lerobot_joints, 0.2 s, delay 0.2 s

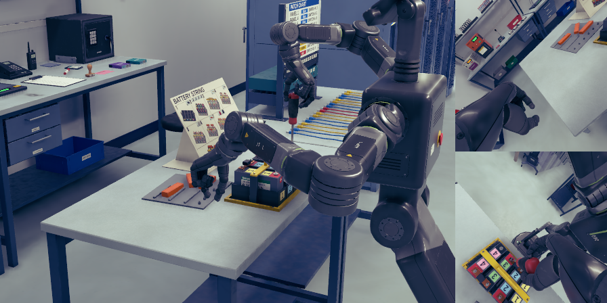R joints 120 45 -102 102 125 -108 -135, 377 -227 308, 30 8 -95, -92 -22 -31, 37, tips 15 21 124, 24 73 125, 7 73 125, -10 40 66, -21 39 59. L joints 134 96 -127 128 76 -65 26, 366 371 201, 0 0 -100, -99 17 0, 6, tips 16 -32 124, 16 -62 126, 6 -43 74, -10 -40 66, -22 -39 59. Torso joints 374. Base. Camera -306 1658 792, 42 -85 -31, -90 -44 0
{"right_j1.pos": 120.0, "right_j2.pos": 45.5, "right_j3.pos": -102.2, "right_j4.pos": 102.2, "right_j5.pos": 125.4, "right_j6.pos": -108.4, "right_j7.pos": -135.2, "right_grip.pos": 39, "right_thumb_x.pos": 14.9, "right_thumb_y.pos": 20.8, "right_thumb_z.pos": 124.4, "right_index_x.pos": 23.9, "right_index_y.pos": 72.7, "right_index_z.pos": 125.5, "right_middle_x.pos": 6.7, "right_middle_y.pos": 73.0, "right_middle_z.pos": 125.0, "right_ring_x.pos": -9.9, "right_ring_y.pos": 40.4, "right_ring_z.pos": 65.8, "right_little_x.pos": -21.1, "right_little_y.pos": 39.4, "right_little_z.pos": 59.1, "left_j1.pos": 134.2, "left_j2.pos": 96.3, "left_j3.pos": -126.8, "left_j4.pos": 128.0, "left_j5.pos": 75.5, "left_j6.pos": -64.6, "left_j7.pos": 26.2, "left_grip.pos": 6, "left_thumb_x.pos": 15.5, "left_thumb_y.pos": -31.9, "left_thumb_z.pos": 124.0, "left_index_x.pos": 15.9, "left_index_y.pos": -62.5, "left_index_z.pos": 125.7, "left_middle_x.pos": 6.2, "left_middle_y.pos": -43.3, "left_middle_z.pos": 73.9, "left_ring_x.pos": -9.8, "left_ring_y.pos": -40.4, "left_ring_z.pos": 65.6, "left_little_x.pos": -21.6, "left_little_y.pos": -39.3, "left_little_z.pos": 59.5, "t1.pos": 374.1, "forward.pos": 0.0, "left.pos": 0.0, "turn_left.pos": 0.0}

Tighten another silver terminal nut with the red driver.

{"right_j1.pos": 122.2, "right_j2.pos": 47.6, "right_j3.pos": -105.8, "right_j4.pos": 100.7, "right_j5.pos": 130.8, "right_j6.pos": -98.5, "right_j7.pos": -101.4, "right_grip.pos": 16, "right_thumb_x.pos": 15.8, "right_thumb_y.pos": 33.3, "right_thumb_z.pos": 122.0, "right_index_x.pos": 23.1, "right_index_y.pos": 67.0, "right_index_z.pos": 124.8, "right_middle_x.pos": 5.8, "right_middle_y.pos": 67.7, "right_middle_z.pos": 124.0, "right_ring_x.pos": -9.9, "right_ring_y.pos": 40.4, "right_ring_z.pos": 62.8, "right_little_x.pos": -21.1, "right_little_y.pos": 39.4, "right_little_z.pos": 57.1, "left_j1.pos": 134.3, "left_j2.pos": 96.3, "left_j3.pos": -126.7, "left_j4.pos": 128.1, "left_j5.pos": 75.6, "left_j6.pos": -64.7, "left_j7.pos": 26.2, "left_grip.pos": 6, "left_thumb_x.pos": 15.4, "left_thumb_y.pos": -31.7, "left_thumb_z.pos": 124.0, "left_index_x.pos": 15.8, "left_index_y.pos": -62.4, "left_index_z.pos": 125.7, "left_middle_x.pos": 6.1, "left_middle_y.pos": -43.3, "left_middle_z.pos": 74.0, "left_ring_x.pos": -9.8, "left_ring_y.pos": -40.4, "left_ring_z.pos": 65.6, "left_little_x.pos": -21.1, "left_little_y.pos": -39.4, "left_little_z.pos": 58.8, "t1.pos": 373.4, "forward.pos": 0.1, "left.pos": 0.1, "turn_left.pos": 0.0}
